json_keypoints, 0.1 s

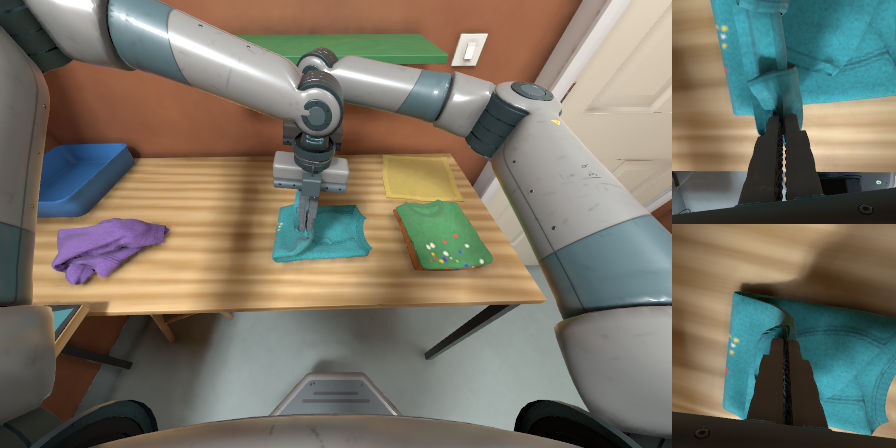R 615 75 133, -2 17 -99, 7 -98 -17, 3. L 468 68 135, -1 17 -99, 7 -98 -17, 4. Base. Head 0 49. Camera 134 -1 519, 66 0 -75, 0 -100 0
{"right": {"points": [616.9, 54.8, 251.7, 614.1, 86.4, 135.4, 615.6, 64.0, 131.6]}, "left": {"points": [470.0, 47.6, 253.1, 469.2, 55.8, 132.8, 467.6, 79.7, 136.8]}, "base": [0.0, 0.0, 0.000], "head": [0.000, 0.850]}

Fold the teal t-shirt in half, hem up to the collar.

{"right": {"points": [617.0, 52.2, 251.1, 614.1, 85.5, 135.2, 615.8, 60.4, 130.7]}, "left": {"points": [470.1, 44.9, 252.0, 469.3, 52.7, 131.6, 467.5, 78.3, 136.1]}, "base": [0.0, -0.1, 0.000]}
